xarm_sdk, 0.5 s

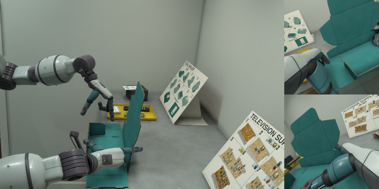R 654 -114 849, 19 83 -52, 98 -16 10, 119, tips 83 -35 130, 42 168 130, 6 62 151. L 638 194 893, -21 -20 -96, -97 15 18, 85, tips 21 14 152, 21 -128 153, 8 -54 93. Base. Camera 461 -1100 1439, 27 91 -31, 96 -26 8
right.set_servo_cartesian([653.9, -114.2, 848.9, 169.1, -58.2, 89.8])
right.set_gripper_position(850)
right.move_thumb(82.7, -35.0, 129.8)
right.move_index(41.8, 167.5, 130.5)
right.move_middle(6.0, 61.8, 151.1)
left.set_servo_cartesian([638.4, 193.8, 893.3, 169.6, -12.8, -96.7])
left.set_gripper_position(604)
left.move_thumb(21.1, 14.0, 151.6)
left.move_index(21.4, -127.7, 153.3)
left.move_middle(8.4, -54.2, 92.9)
base.move(0.0, 0.0, 0.0)

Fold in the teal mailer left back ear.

right.set_servo_cartesian([651.3, -110.3, 827.7, 167.0, -57.5, 92.1])
right.set_gripper_position(848)
right.move_thumb(62.5, -38.2, 136.6)
right.move_index(39.9, 166.9, 132.0)
right.move_middle(5.4, 63.1, 153.4)
left.set_servo_cartesian([697.8, 163.4, 880.6, 168.2, -23.6, -93.2])
left.set_gripper_position(605)
left.move_thumb(21.0, 14.1, 151.5)
left.move_index(21.4, -130.1, 152.5)
left.move_middle(8.4, -54.2, 92.8)
base.move(0.1, 0.2, 0.0)
